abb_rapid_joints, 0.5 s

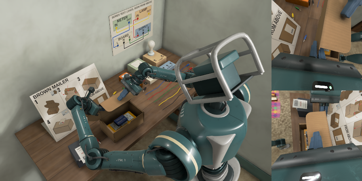R joints 59 23 -51 101 -113 73 -32, 511 28 228, 29 65 -70, 94 -6 34, 0. L joints 62 27 -46 64 -84 87 -68, 573 109 169, -5 -70 -71, -100 8 -1, 3. Torso joints 401. Base. Camera -137 601 1072, 50 -54 -68, -74 -67 -2
T_ROB_R: MoveAbsJ [59.5,22.9,-50.9,101.1,-112.9,72.7,-31.6], vmax, fine, tool0;
T_ROB_R: g_MoveTo 0.0;
T_ROB_L: MoveAbsJ [62.4,27.0,-46.3,64.4,-84.5,86.8,-67.6], vmax, fine, tool0;
T_ROB_L: g_MoveTo 2.7;
Set_torso [401.3];
Set_base [0.0,0.0,0.0];

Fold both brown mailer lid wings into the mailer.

T_ROB_R: MoveAbsJ [60.4,24.2,-49.8,99.9,-108.9,74.4,-32.8], vmax, fine, tool0;
T_ROB_L: MoveAbsJ [62.6,26.9,-46.4,64.0,-84.5,86.8,-66.6], vmax, fine, tool0;
T_ROB_L: g_MoveTo 0.5;
Set_base [0.1,-0.1,0.0];
